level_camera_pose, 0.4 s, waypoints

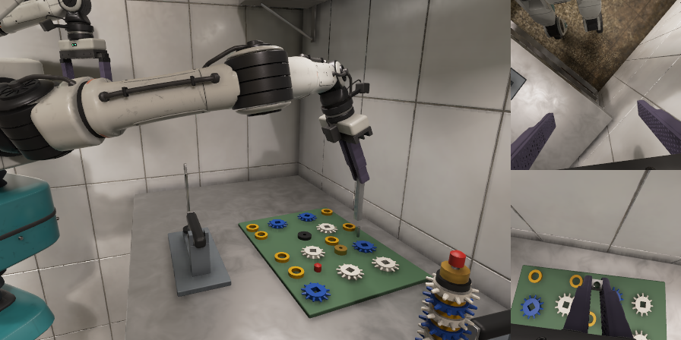R 257 244 755, 39 91 15, 35 0 -94, 13. L -473 72 937, 0 100 0, -92 0 39, 128. Base. Camera 1272, 0 29 96, 100 1 0
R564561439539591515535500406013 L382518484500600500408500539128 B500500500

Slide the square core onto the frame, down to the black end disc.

R533535441540591514534500406009
